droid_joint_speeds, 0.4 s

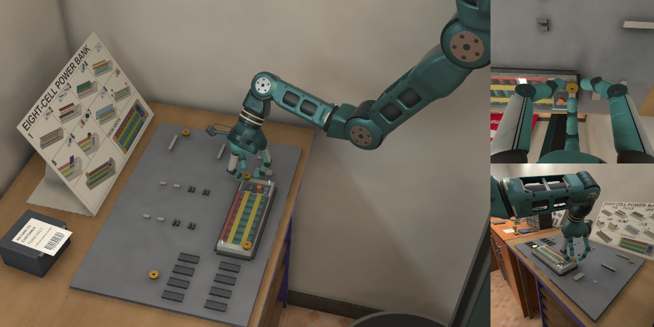R joints 13 24 74 39 -89 104, 536 -37 66, 0 0 -100, -42 -91 0, 32, tips 0 -24 153, 21 12 153, -21 12 153. Torso joints 835. Base. Camera 146 1149 1267, 23 -69 -68, -95 -31 0

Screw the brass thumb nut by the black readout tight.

[0.00, 0.00, 0.09, 0.00, -0.08, 0.06, 0.79, 0.000, 0.000, 0.000, -0.001, -0.002, 0.001, 0.000, 0.000, 0.000, 0.000, 0.000, 0.000, 0.000]
